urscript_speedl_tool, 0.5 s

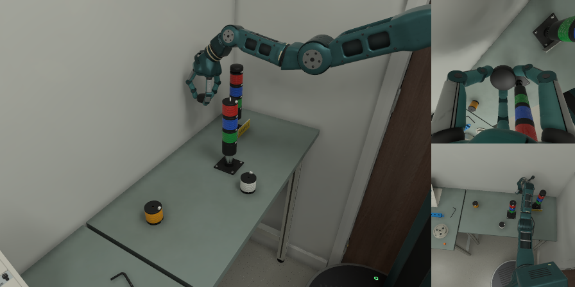R -45 511 1036, -13 99 4, 94 14 -30, 43, tips 0 -30 152, 26 15 152, -26 15 152. Camera 718, 0 56 83, 100 1 0

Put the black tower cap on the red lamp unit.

speedl(in_tool([0.000, -0.005, -0.036, 0.00, 0.00, 0.00]), a=5)
rq_move(206)
set_thumb([0.000, 0.000, 0.000])
set_index([0.000, 0.000, 0.000])
set_middle([0.000, 0.000, 0.000])
